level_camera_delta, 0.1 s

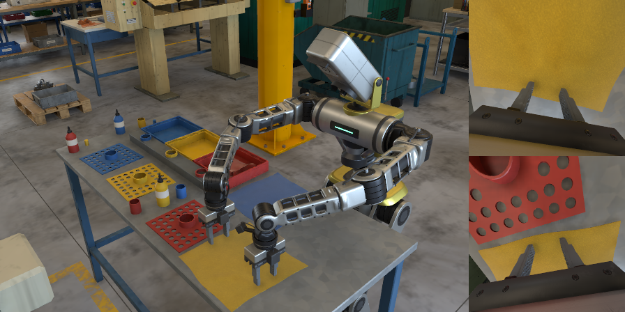R -86 884 1096, 1 100 0, 80 0 59, 51. L 54 882 910, 0 100 1, 80 0 60, 51. Base. Camera 904, -2 47 88, 100 4 0

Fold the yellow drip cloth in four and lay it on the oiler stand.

R500504500500500500500 L500504500
